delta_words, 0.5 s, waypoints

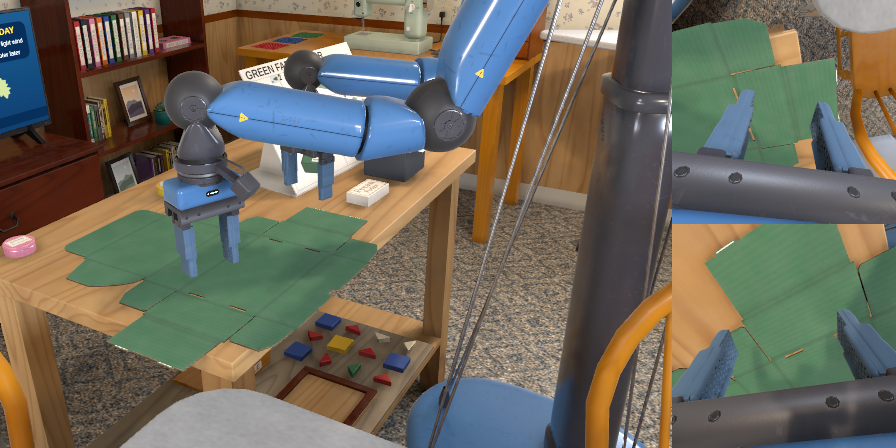R -58 489 1231, 0 100 0, 68 0 -74, 94. L -178 441 835, 0 100 0, -79 0 -62, 54. Base. Camera 1343, 0 42 91, 100 1 0

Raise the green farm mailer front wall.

R left 3 down 31 near 39 ccw 18 L left 13 down 50 away 41 cw 43 close 54 B500500500
